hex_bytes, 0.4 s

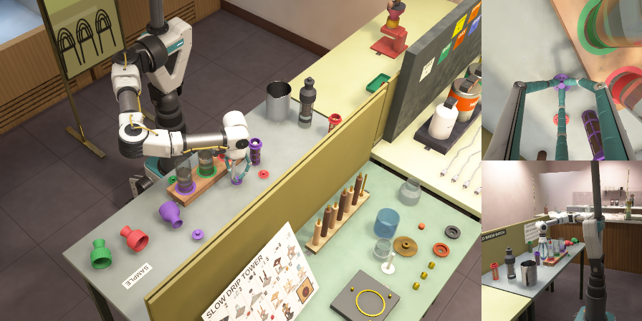R -30 1526 1326, 0 100 1, 21 -1 98, 10, tips 0 -11 199, 10 6 200, -10 6 200. Base. Camera 1546, -1 73 68, 100 1 0

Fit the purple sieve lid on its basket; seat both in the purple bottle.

7F081671C800800800FFF8008617D97877B17BA8787BD7C2800800800
